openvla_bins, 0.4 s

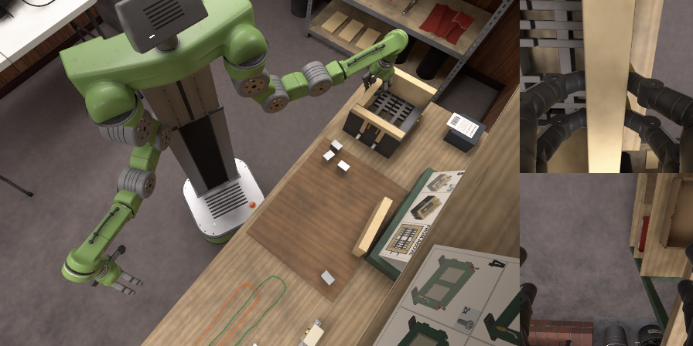R -480 350 1115, 3 40 92, 82 51 -25, 126, tips 18 -74 147, 18 74 147, -18 74 147, -18 -74 147. L 486 -363 1384, 2 41 91, -77 -57 27, 25, tips 18 20 145, 18 -21 146, -18 -21 146, -18 20 146. Base. Camera 1305, -3 -40 -92

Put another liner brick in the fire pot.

128 128 128 128 128 128 255 128 128 128 128 128 128 128 128 128 128 128 128 128 129 131 128 128 128 20 128 128 128 128 128 128 128 128 128 128 128 128 128 128 128
